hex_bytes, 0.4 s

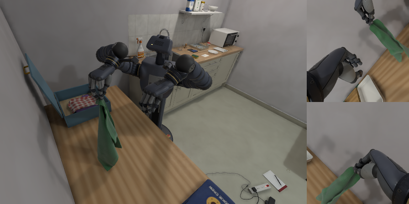R -187 378 492, -10 93 -35, -49 -36 -79, 0, tips 14 44 124, 21 49 125, 4 54 127, -13 47 122, -27 49 110. L 17 382 434, -11 95 -30, 91 22 36, 16, tips 14 -31 122, 23 -61 128, 3 -63 126, -13 -64 122, -29 -67 110. Base. Camera 1690, 5 62 78, 100 -9 0

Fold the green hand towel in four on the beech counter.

8107CE7E283080077AFFF8008008007FB7F27FA80080080080080080080080080082784A87A79C9907549B38008008007F27D87FF8047DD7FE8007DD7FD8057DF7F5800800800
